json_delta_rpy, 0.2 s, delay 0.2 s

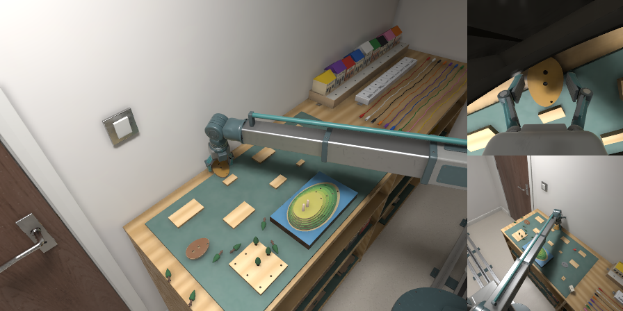R 951 325 852, 19 -8 -98, -40 -92 0, 75. Base. Camera 247 843 1696, 56 -48 -68, -69 -72 -7

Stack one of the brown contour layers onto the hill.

{"arm": {"grip": 0.57}}
